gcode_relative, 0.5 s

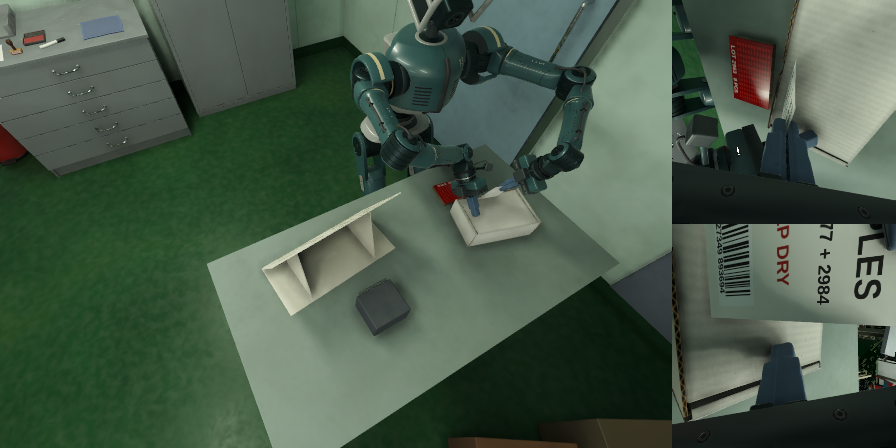R 474 0 90, 69 9 -72, 71 10 69, 0. L 465 80 178, -38 -19 -91, 92 -19 -34, 0. Base. Camera 868 -707 988, -50 23 -83, 41 91 1

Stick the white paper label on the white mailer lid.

T1 G91 G1 X0.0 Y0.0 Z0.0 A0.0 B0.0 C0.0 S0.2
T2 G91 G1 X30.9 Y-6.4 Z-18.8 A0.0 B0.0 C0.0 S0.0
